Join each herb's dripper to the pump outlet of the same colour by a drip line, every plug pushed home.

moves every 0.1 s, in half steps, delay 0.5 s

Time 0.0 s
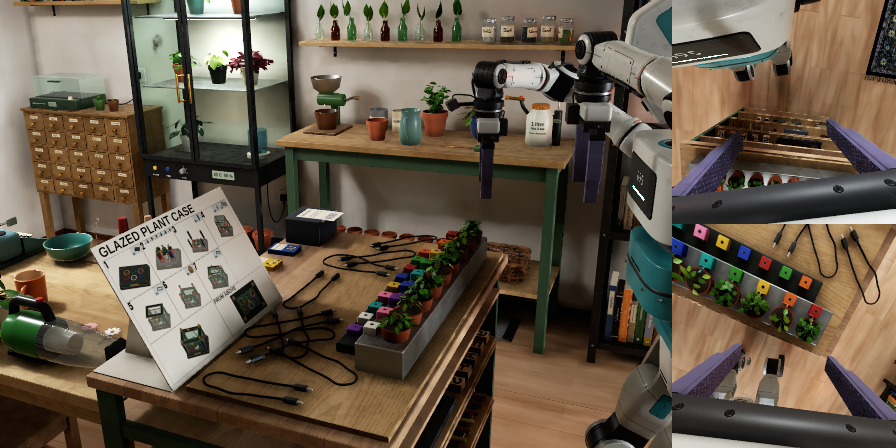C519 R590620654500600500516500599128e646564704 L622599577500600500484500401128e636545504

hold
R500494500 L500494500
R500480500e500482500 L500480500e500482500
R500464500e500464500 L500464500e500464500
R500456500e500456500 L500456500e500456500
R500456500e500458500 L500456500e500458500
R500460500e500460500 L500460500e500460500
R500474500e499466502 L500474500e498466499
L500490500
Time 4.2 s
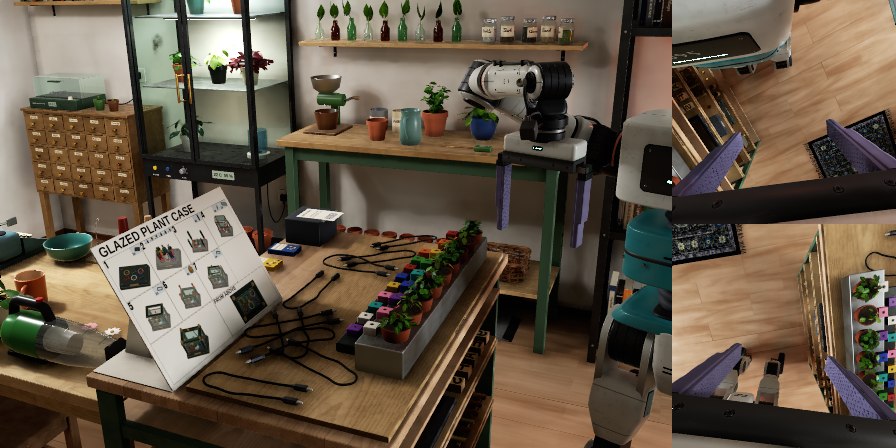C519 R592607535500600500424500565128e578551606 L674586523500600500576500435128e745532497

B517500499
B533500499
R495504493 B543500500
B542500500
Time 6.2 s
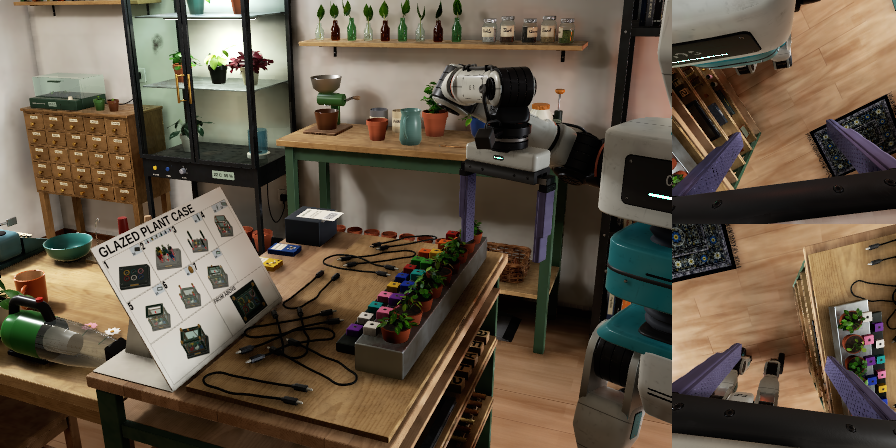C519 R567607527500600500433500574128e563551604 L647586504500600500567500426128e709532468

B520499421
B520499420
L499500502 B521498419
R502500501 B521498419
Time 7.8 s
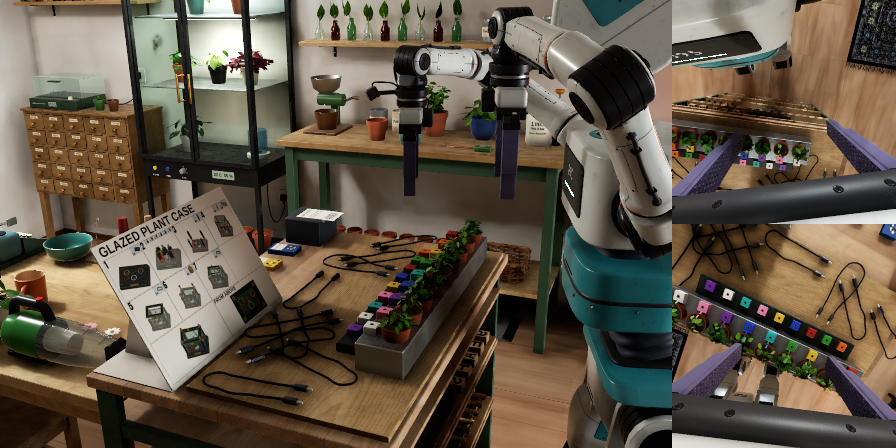C519 R544607627500600500520500598128e603551676 L573586549500600500480500402128e581532478

B507500473
B505500480
L501500498 B503500487
hold
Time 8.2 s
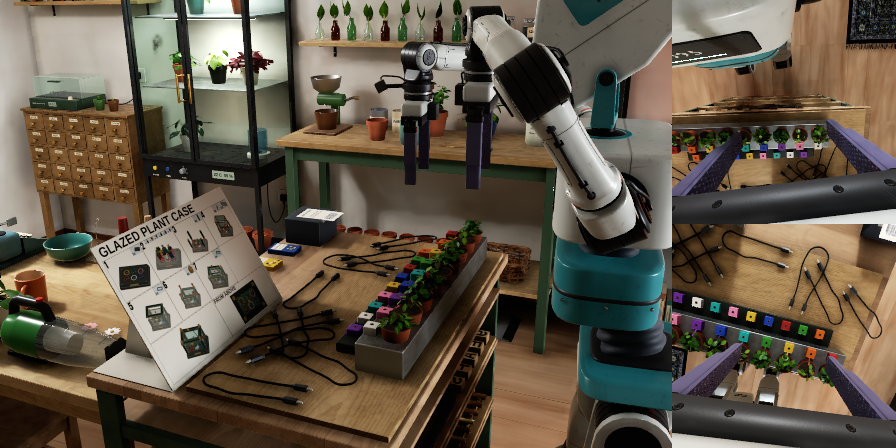C519 R550607645500600500535500594128e615551683 L566586563500600500465500406128e563532490

R498498499
hold
hold
R500502500
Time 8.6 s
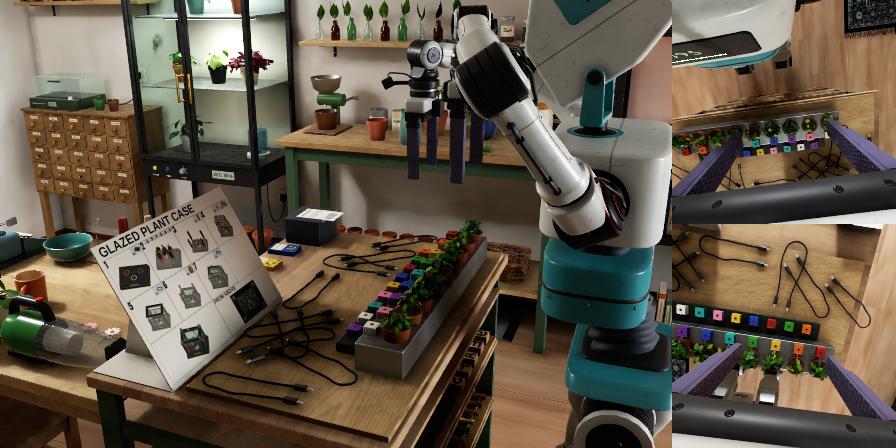C519 R553607652500600500542500591128e620551685 L563586570500600500458500409128e556532496

hold
hold
hold
R502498501499496502500 L497506510
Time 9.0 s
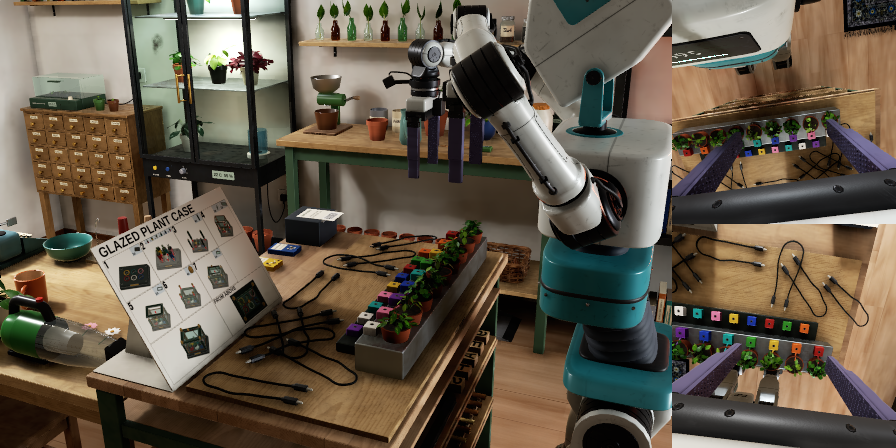C519 R553607652500600500543500590128e620551685 L563586570500600500458500409128e556532496

R504498502497488501492 L492514523500500500460
R503496504495478502500 L485524542501502498460
R504496505492468503500 L477534560503502499460
R507494504488456505500 L471544577503502499500e478502563
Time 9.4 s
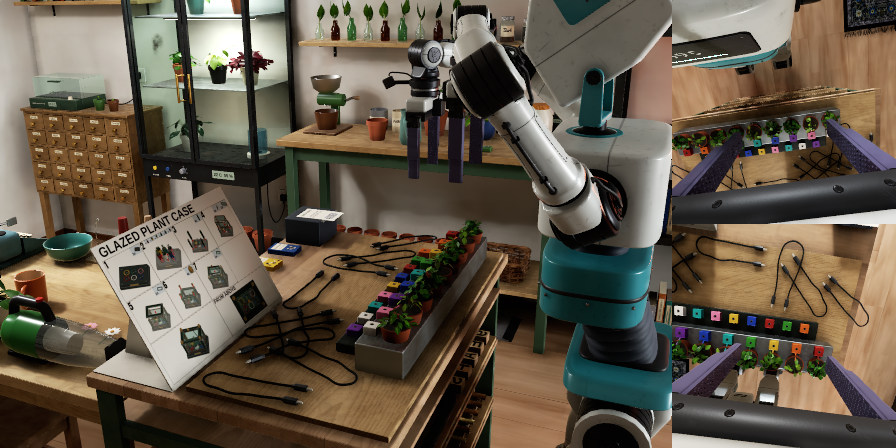C519 R553607652500600500543500590128e620551685 L563586570500600500457500409128e556532496

R507494504486446509500 L469550588505502498460e478506572
R507494504485440510500 L468552590505502498460e477514574
R508492502487440511500 L467552589505502498460e478520576
R508492502486440513500 L466550590505504498460e482524577
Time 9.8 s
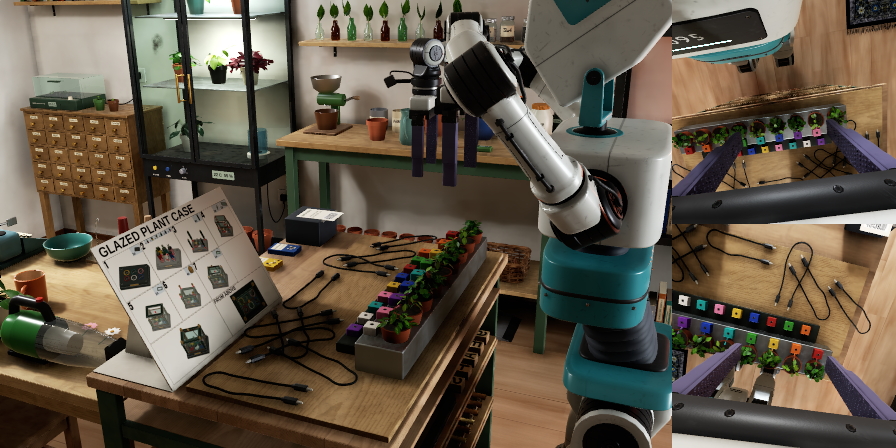C519 R554606653499600496527504596120e622554688 L560591579501600501457501410114e553533504

R508492502487438516500 L467548589505504498466
R509492505488438519500 L466544590507502499500
R507490504488440519500e517522516 L465544592507502499500
R508492502489440521500e518518514 L464544594504504500500
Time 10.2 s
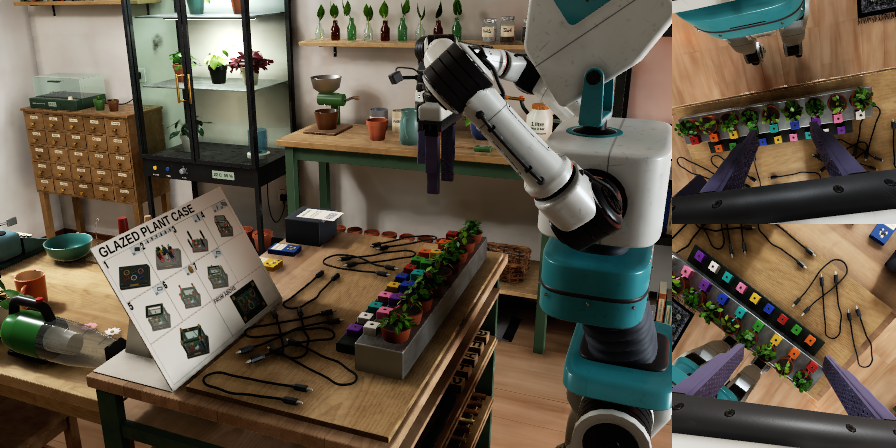C519 R556605654495599484483515597120e626559692 L553602598503600503455504411056e548535521

R508492502490442524500e518522514 L464546594504504500500
R509492505489444526500e518524514 L464548590507502499500
R507490504490446524500 L466550582507502499500
R505490503491456520500 L472562566505502498500
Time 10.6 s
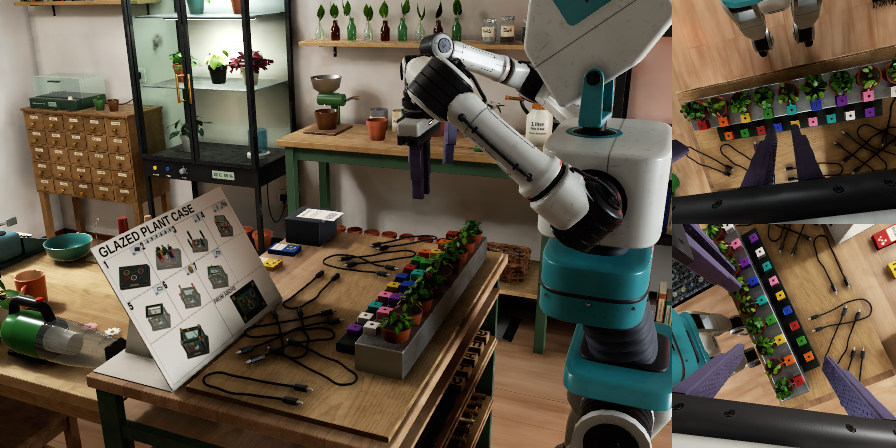C519 R558603654493596471438518577120e629565696 L546613618505600506453507412022e545543539

R507494504493466517500 L478576550504502500500
R505496503496478512500 L485588533504502500500
R503496499498486508500 L491598520504502500500
L493598512e491546509
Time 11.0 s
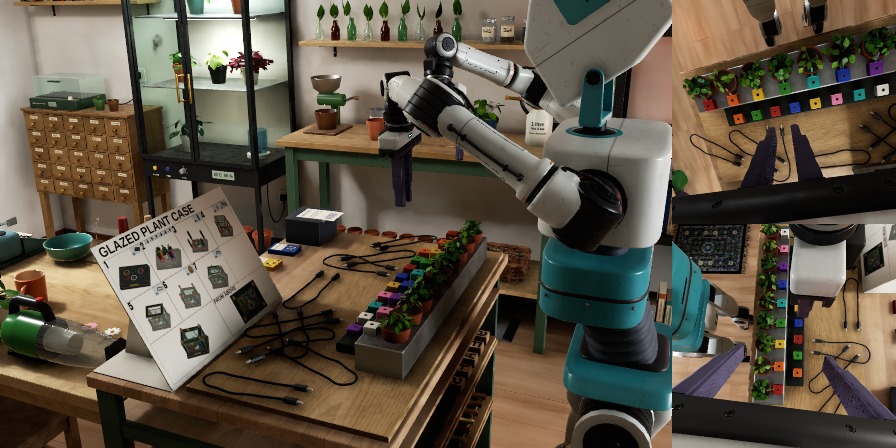C519 R560601655490591460409508541120e633570699 L538624638506599509451511414022e546555558

R500500500 L495590509e496540512
L496574507502500501500
L498556504
L497534501
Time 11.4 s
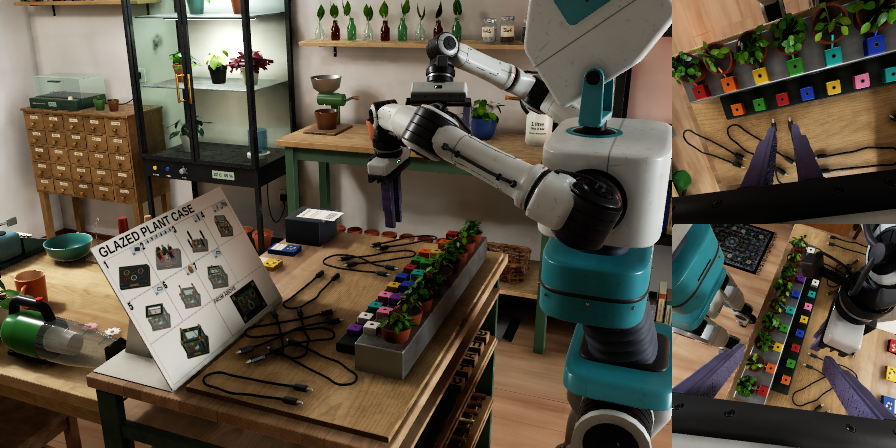C519 R561599656489588455403500523120e634572700 L535643646507599511449513415022e545568565

L497518501
L499508502
L500502500
hold
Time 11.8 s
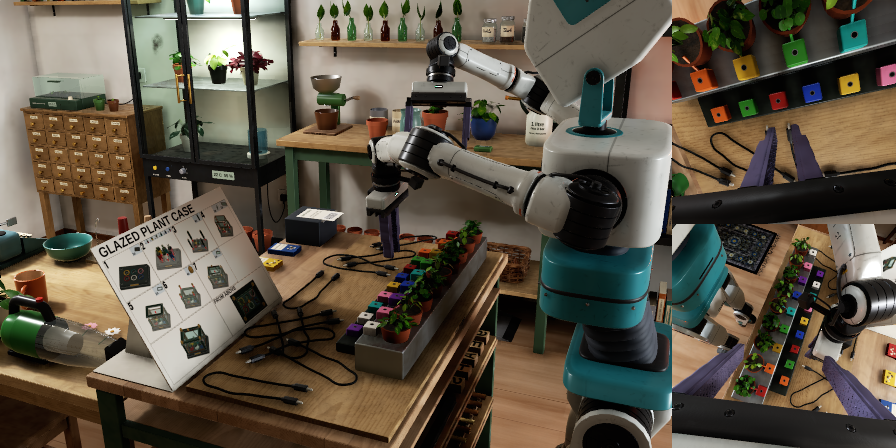C519 R561599656489588454403500523120e634572700 L534660648507599512449514415022e544577568

hold
hold
L500506500
L501516498
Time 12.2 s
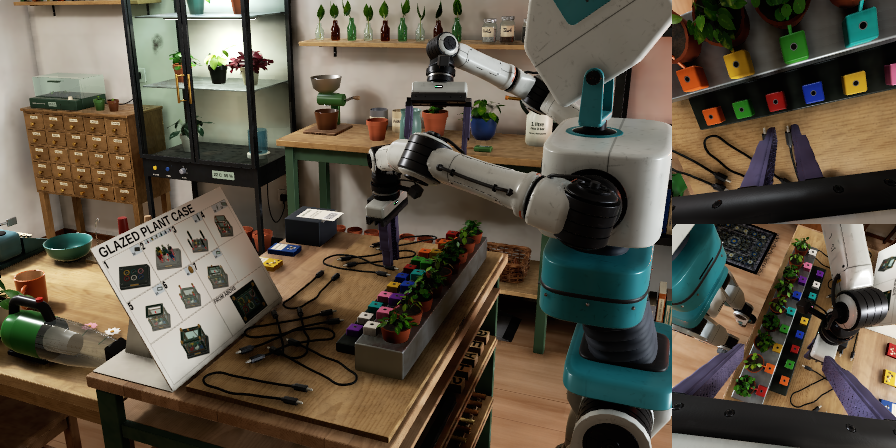C519 R561599656489588454403500523120e634572700 L534663648507599512449514415022e544578568

L501528498500502500500
L500534500
L502532501
L502528501
L500518500
L500512500500500500478
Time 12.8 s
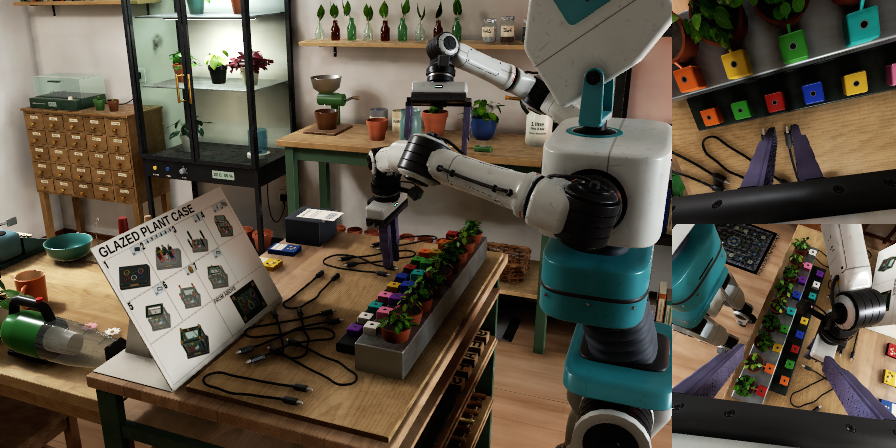C519 R561599656489588455403500523120e634572700 L534665647507599512449514415022e544580568

hold
hold
hold
hold
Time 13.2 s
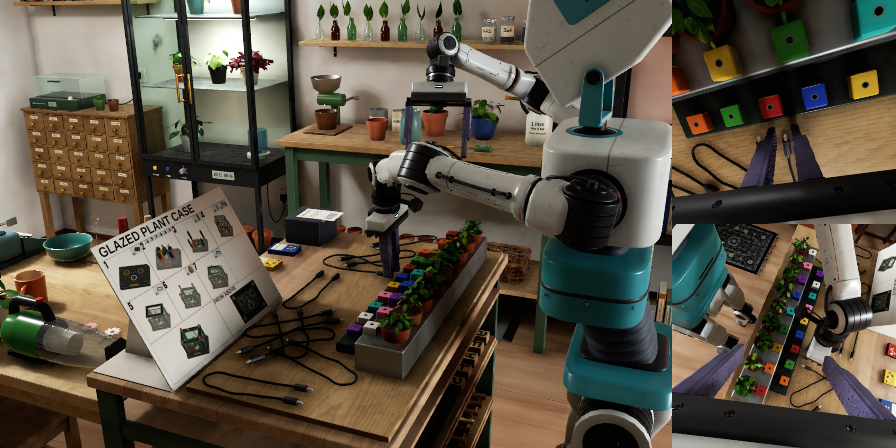C519 R561599656489588455403500523120e634572700 L534672648507599512449514415022e544584569

hold
L500500500
L500498500
L500494500
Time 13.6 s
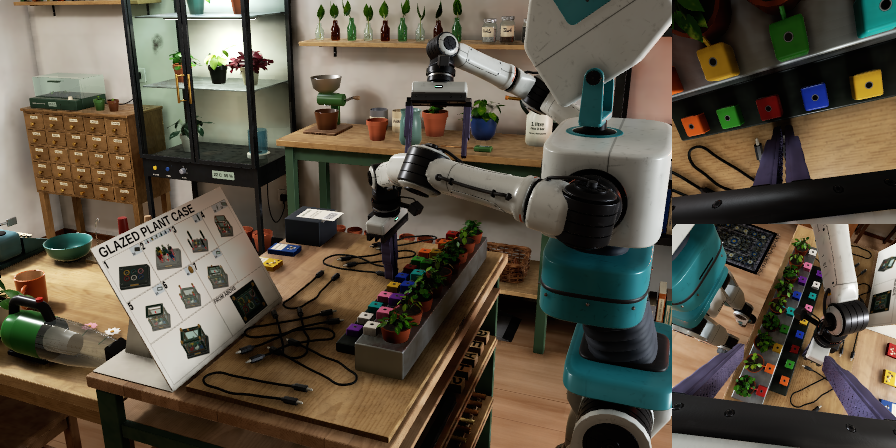C519 R561599656489588455403500523120e634572700 L534673648507599512449514415004e544584569

L500484500
L501474498
L501464498502502501500
L499452497504502502500
L500440496504504505500
L501430494505504507500e498442478
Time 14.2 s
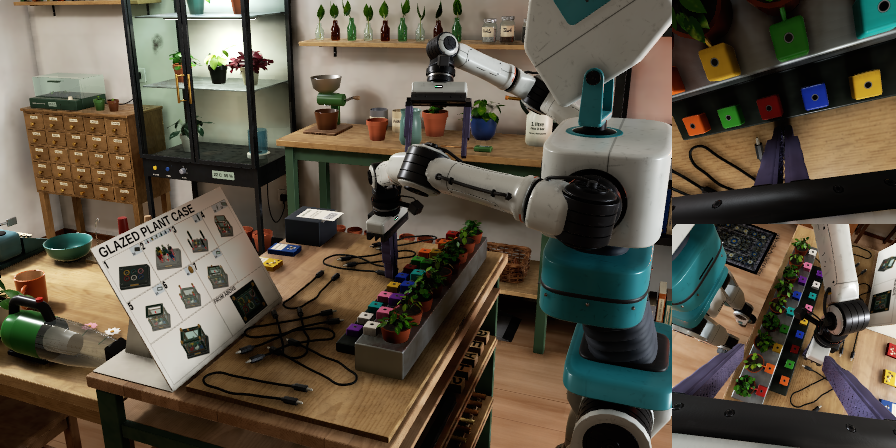C519 R561599656489588454403500523120e634572700 L534671648507599512449514415003e544583569

L501418494507504508500e501434473
L501406494507506508500
L502396492509508509500
L501390489511508513500
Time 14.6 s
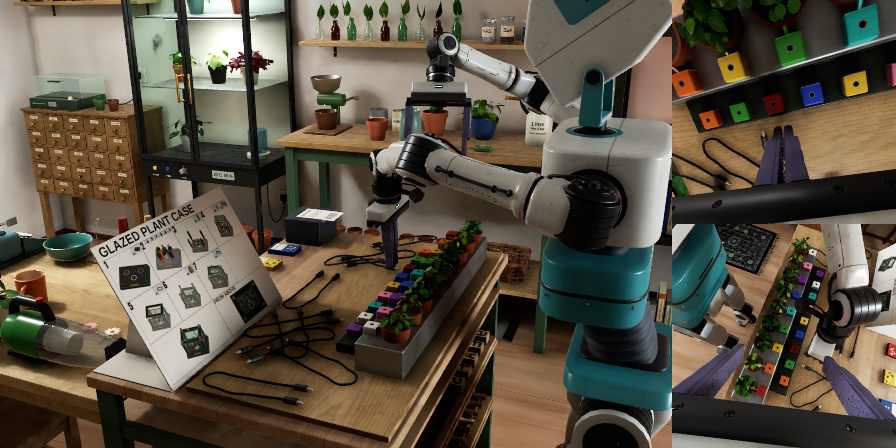C519 R561599656489588454403500523120e634572700 L534661647505599514447515417003e542576565

L501386489512508515500
L501382489514510516500e518432453
L501382489514510516500e521436452
L501382489513510518500e522444455
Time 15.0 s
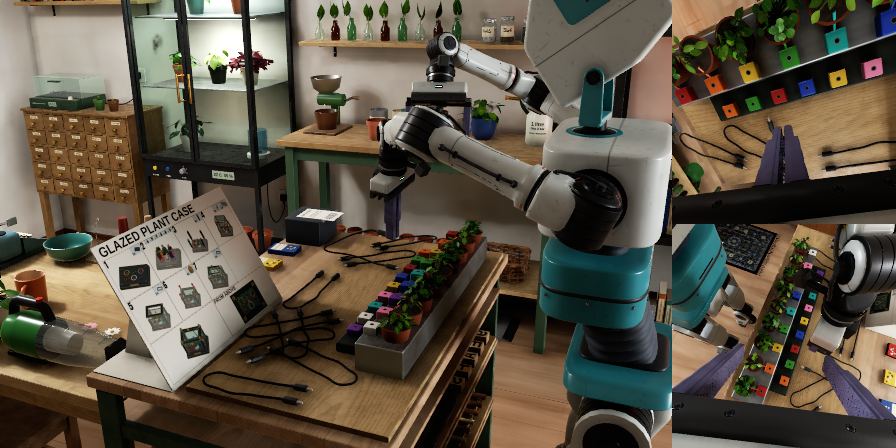C519 R561599656489588454403500523120e634572700 L534640645499598520442516420003e542561558

R500500500 L501384485513510518500e522450455
L503386481513508518500e523454451
L503388477511508517500e524458450
L504390471510508519500
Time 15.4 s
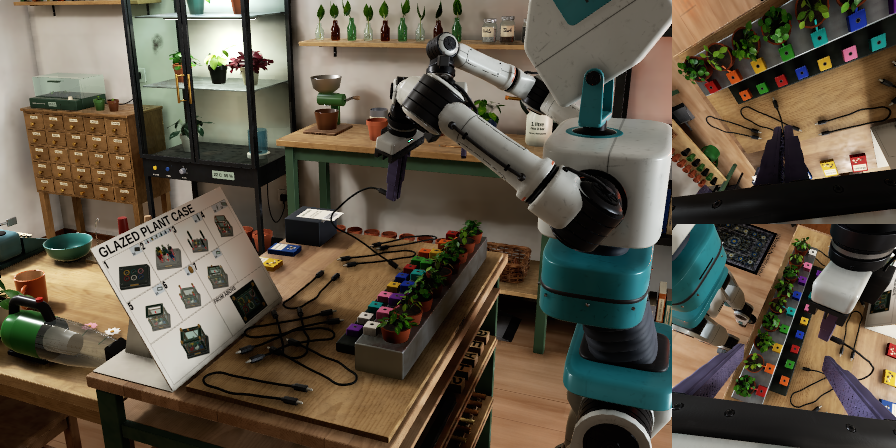C519 R561599656489588454403500523120e634572700 L535614643488594531434516426003e546546547

R496500495 L507390465512508520500
R490500488 L508394459512508520500
R480500478 L509402453509508518500e525474441
R469500468 L511410445507508517500e526478439
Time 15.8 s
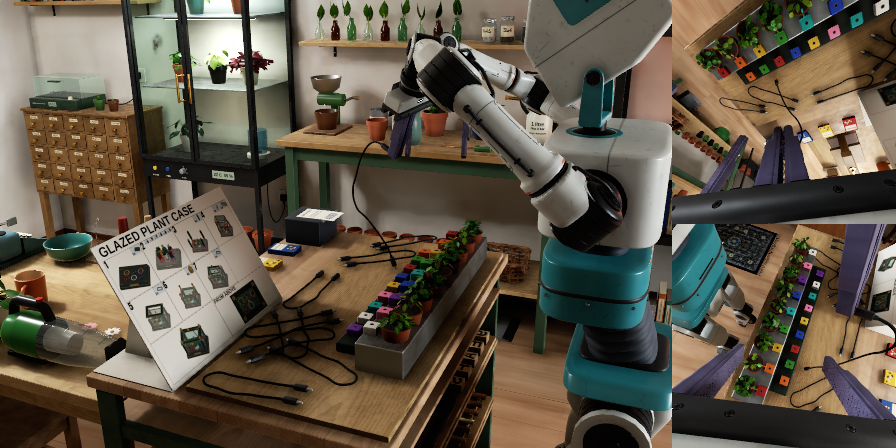C519 R561599656489588454403500523120e634572700 L535588639478588542427513433003e551535536

R457500457 L514420435508506515500e521484430
R449500446 L516432427507504513500
R447500442e445486471 L516444423506504510500
R448500445e451484469 L518454423504502509500e500514436
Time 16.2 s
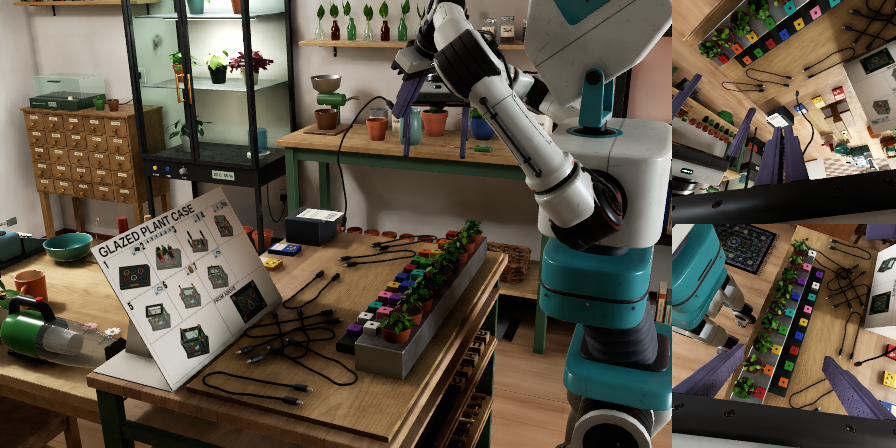C519 R558599653489588454403500523120e632572699 L537564630468580551422507438003e556529523

R455500453e459488471 L518464428502502505500e489522449
R466500462e466492478 L515474433500502504500e486524459
R477500474 L513486441
R487500486 L512494447
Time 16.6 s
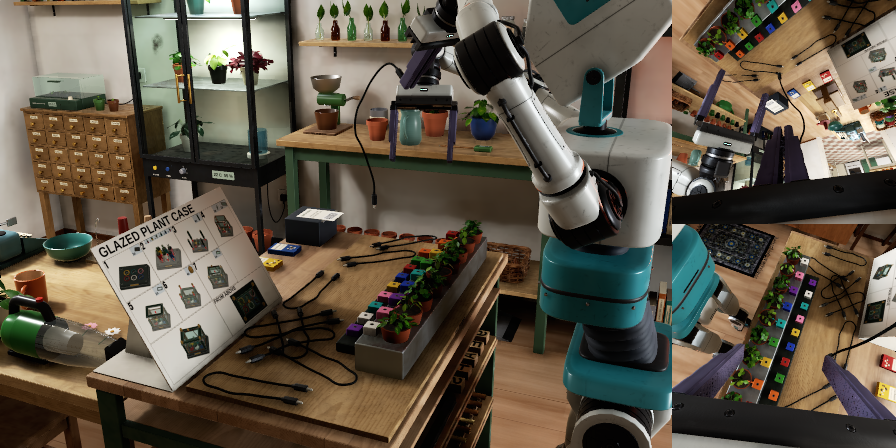C519 R548599642490589455403500522120e620569694 L541548614462573557419503442003e560527506

R494500494 L512498456500500500500e493518471
L510502464e485520481
L506504476
L503502486
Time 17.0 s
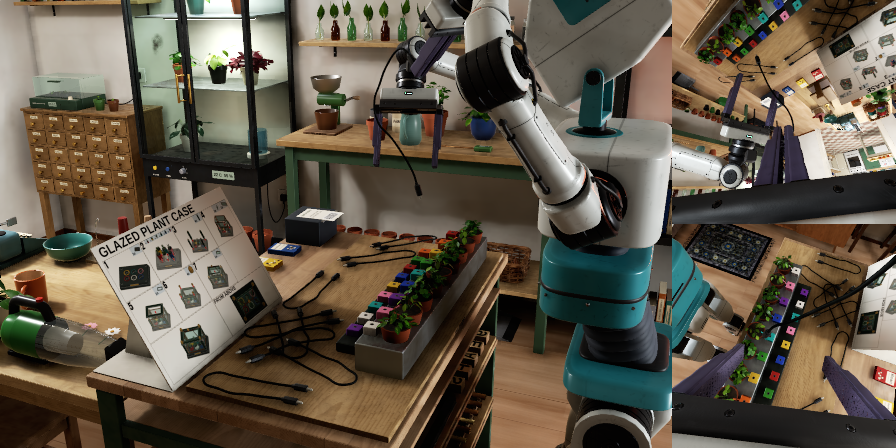C519 R540599633490589455403500522120e612567689 L544542599460571558418500443003e558532495

hold
L501500498
hold
hold
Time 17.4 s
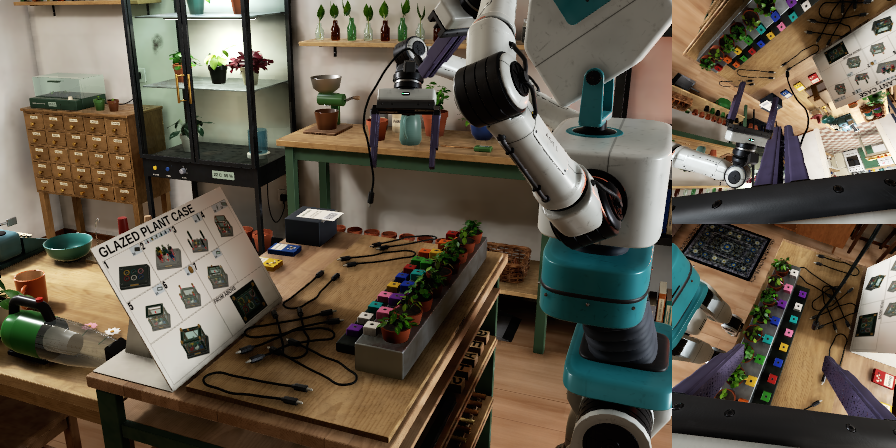C519 R539599633489588455403500523120e612567688 L546542590460571558418500443003e556535490

hold
hold
hold
hold
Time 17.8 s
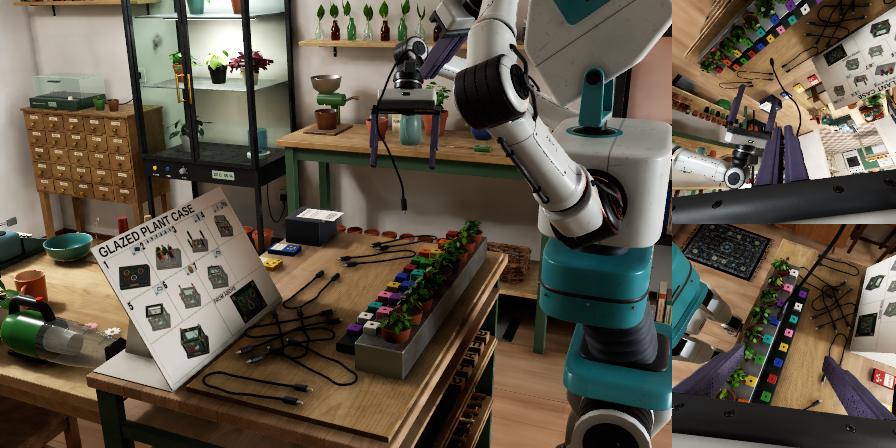C519 R539599633489588454403500523120e612567688 L546542590460571558418500443003e556536490

hold
hold
hold
hold
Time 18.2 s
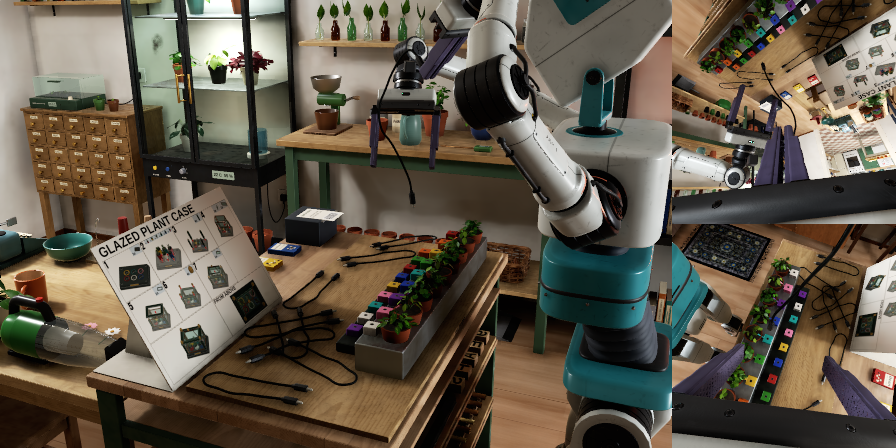C519 R539599633489588454403500523120e612567688 L546542590460571558418500443003e556536490

hold
hold
hold
hold
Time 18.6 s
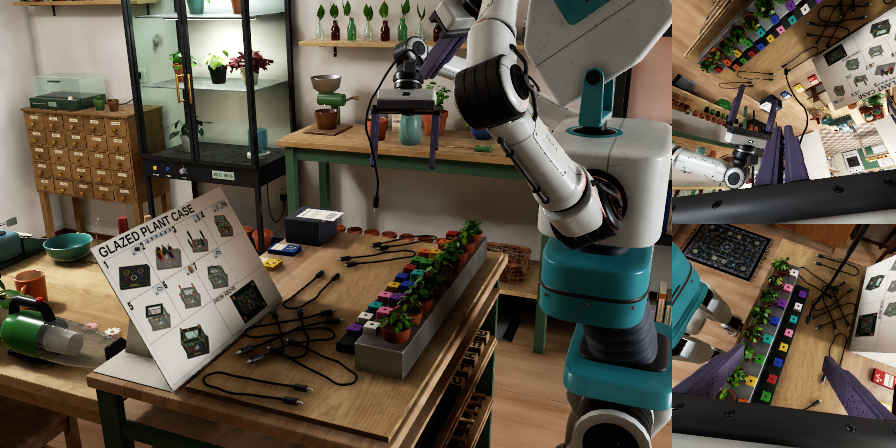C519 R539599633489588454403500523120e612567688 L546542590460571558418500443003e556536490

hold
hold
hold
hold
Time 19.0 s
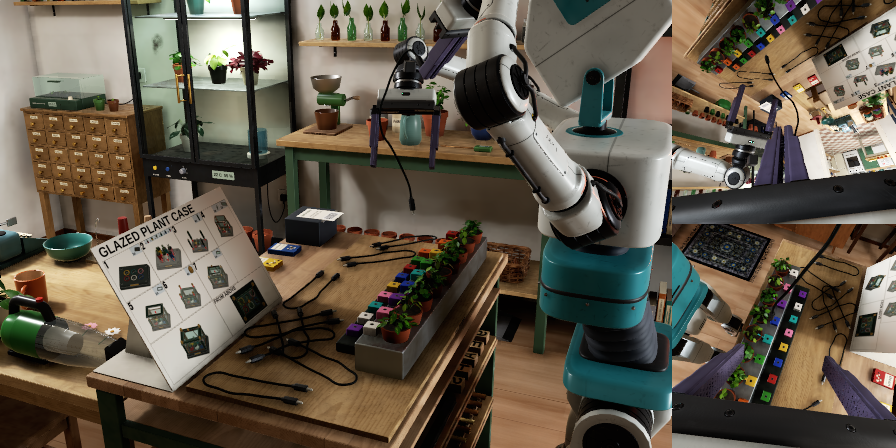C519 R539599633489588454403500523120e612567688 L546542590460571558418500443003e556536490

hold
hold
hold
hold
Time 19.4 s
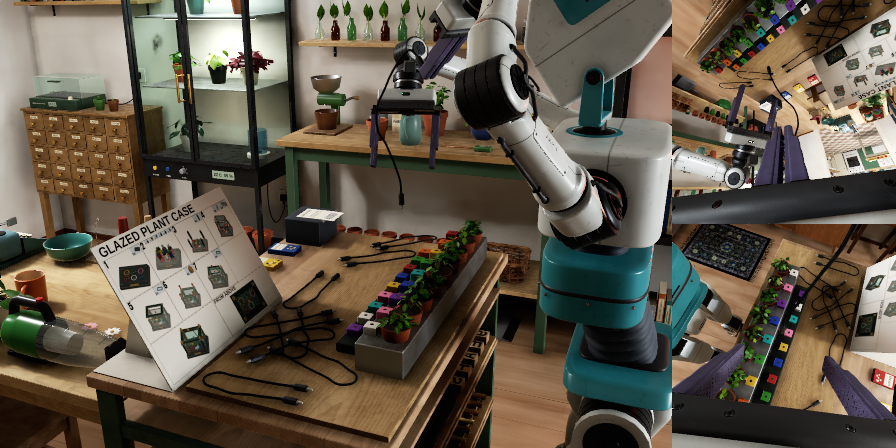C519 R539599633489588454403500523120e612567688 L546542590460571558418500443003e556536490

hold
hold
hold
hold
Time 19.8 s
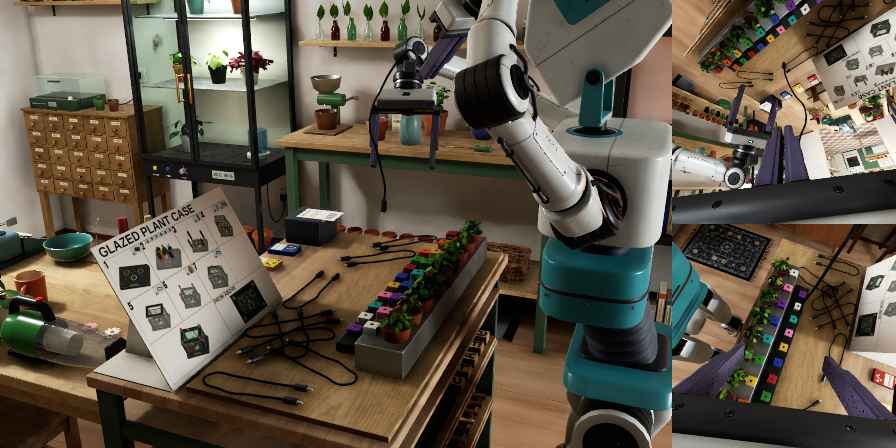C519 R539599633489588454403500523120e612567688 L546542590460571558418500443003e556536490

hold
hold
hold
hold
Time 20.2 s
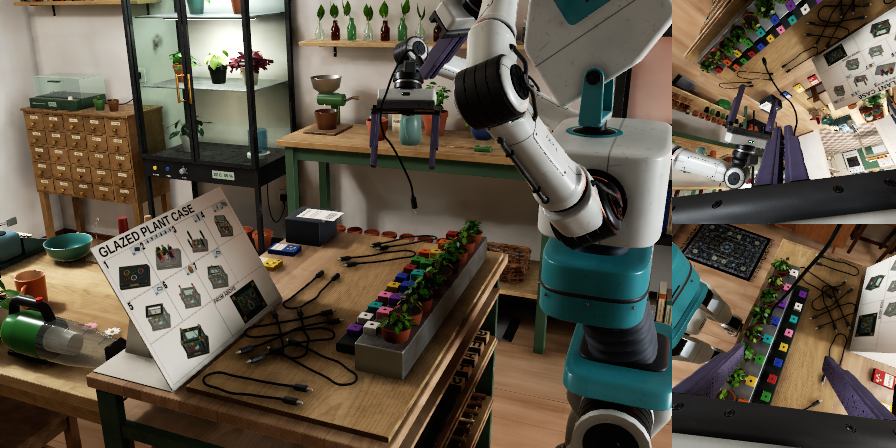C519 R539599633489588454403500523120e612567688 L546542590460571558418500443003e556536490

hold
hold
hold
hold
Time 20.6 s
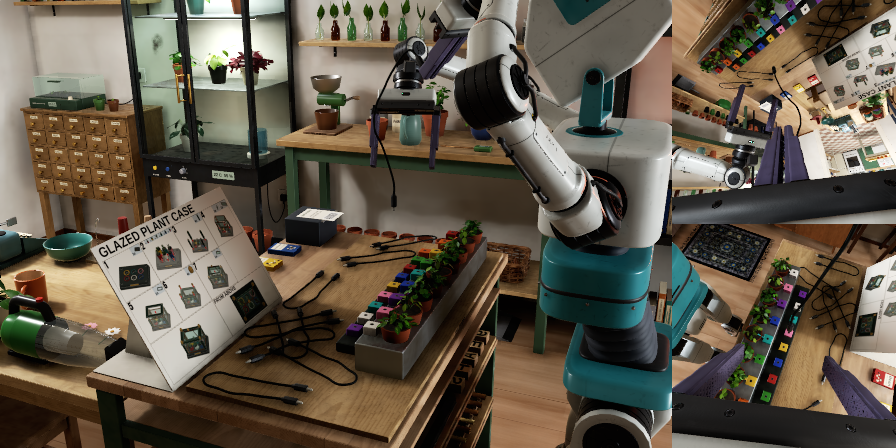C519 R539599633489588454403500523120e612567688 L546542590460571558418500443003e556536490

hold
hold
hold
hold
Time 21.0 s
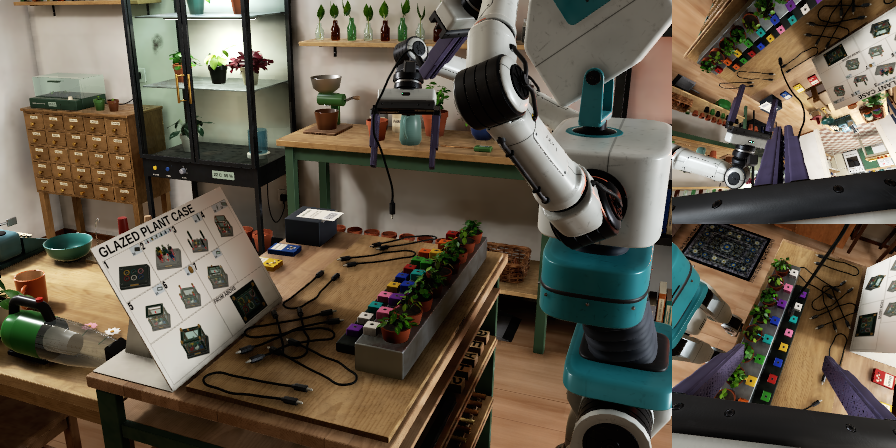C519 R539599633489588454403500523120e612567688 L546542590460571558418500443003e556536490

hold
hold
hold
hold
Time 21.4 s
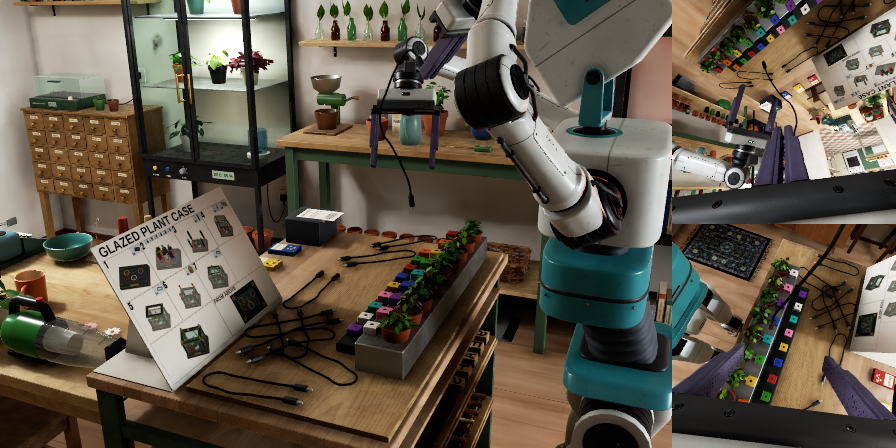C519 R539599633489588454403500523120e612567688 L546542590460571558418500443003e556536490

hold
hold
hold
hold
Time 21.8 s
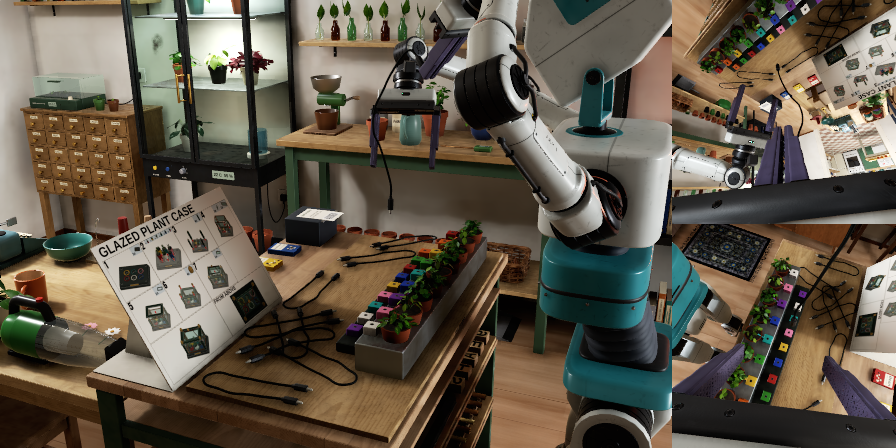C519 R539599633489588454403500523120e612567688 L546542590460571558418500443003e556536490

hold
hold
hold
hold
